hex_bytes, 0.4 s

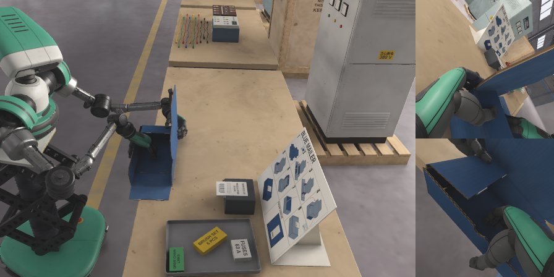R -252 990 1308, -10 99 1, 95 9 29, 80, tips 15 -1 124, 22 94 125, 4 94 125, -13 95 122, -28 96 107. L -126 933 1426, -28 -1 -96, -95 -17 28, 41, tips 21 -21 124, 21 -75 125, 5 -79 125, -12 -82 121, -27 -81 109. Base. Camera 1012, 2 56 83, 100 -4 0

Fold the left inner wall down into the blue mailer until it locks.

7F980078C6C87C78361C07F37FE7FF8008008007F88127F98008008008008008007FA8007FD8008008009497EC86A80C7F87DE80B7F47E680C800800800800800800800800800
